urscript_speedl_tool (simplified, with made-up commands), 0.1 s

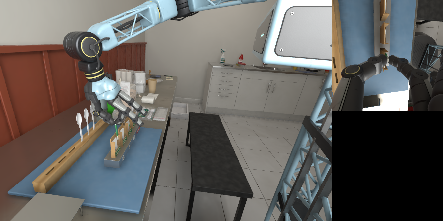R -179 295 604, 22 95 23, 97 -19 -13, 0, tips 0 -13 176, 30 113 167, 0 10 178, -30 110 168. Base. Camera 482, 2 37 93, 100 -7 0

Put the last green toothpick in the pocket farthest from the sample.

speedl(in_tool([-0.022, -0.017, 0.076, 0.00, 0.00, 0.00]), a=5)
rq_move(255)
set_thumb([0.000, 0.000, 0.000])
set_index([0.000, 0.000, 0.000])
set_middle([0.000, 0.000, 0.000])
set_ring([0.000, 0.000, 0.000])
set_base([0.000, 0.000, 0.00])
